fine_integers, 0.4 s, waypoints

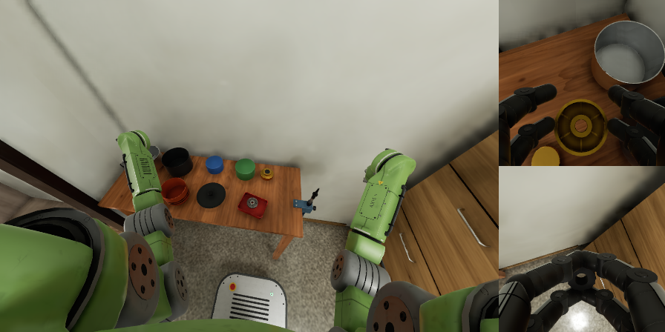R 558 -443 1030, 43 -42 -80, -33 -90 29, 0, tips 19 -3 145, 18 4 146, -18 3 145, -18 -4 146. L 523 607 986, 23 54 -81, 92 -39 0, 47, tips 18 31 147, 18 -32 147, -18 -34 147, -18 34 147. Base. Head 9 52. Camera 108 12 1593, 61 9 -78, 15 -99 0
55817,-44263,102994,26409,-3499,7161,0,1894,-276,14538,1842,356,14593,-1842,271,14513,-1842,-362,14555,52281,60687,98586,-22485,-14940,-7323,4694,1842,3142,14663,1842,-3152,14652,-1842,-3426,14735,-1842,3388,14727,0,0,0,1501,9003

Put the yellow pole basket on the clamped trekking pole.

55783,-44319,102989,26427,-3507,7168,10,1793,204,14320,1842,-364,14231,-1842,-297,14223,-1842,216,14292,55778,50825,101714,-24643,-12442,-7748,4721,1842,3163,14667,1842,-3183,14658,-1842,-2604,14525,-1842,2588,14528,15,-12,1,1484,8997
